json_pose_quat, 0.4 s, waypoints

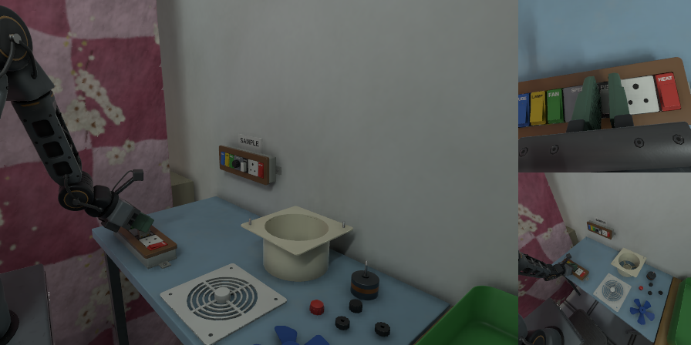R 408 250 874, 76 8 -64, 12 -99 1, 13. Base. Camera 207 -607 1242, 52 81 -27, 84 -54 -1
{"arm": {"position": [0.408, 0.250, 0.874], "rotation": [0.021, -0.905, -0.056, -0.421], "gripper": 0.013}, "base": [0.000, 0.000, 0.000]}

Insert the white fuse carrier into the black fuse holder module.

{"arm": {"position": [0.407, 0.250, 0.864], "rotation": [0.022, -0.905, -0.056, -0.420], "gripper": 0.000}, "base": [0.000, 0.000, 0.001]}
